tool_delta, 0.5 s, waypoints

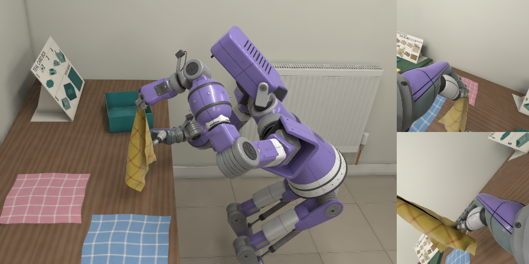R -135 883 1272, -33 0 -94, -94 0 33, 0, tips 16 41 126, 23 49 125, 6 50 127, -12 47 122. L -148 654 1204, -45 70 55, 77 0 64, 0, tips 13 -43 124, 22 -47 125, 4 -47 124, -13 -47 122. Base. Camera 1051, 3 54 84, 100 -6 0

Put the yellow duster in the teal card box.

R524506470506487499501t503537482i495480490m499487493r500500500 L496503489495500506500t506468483i496518491m501509496r500499500 B500500500
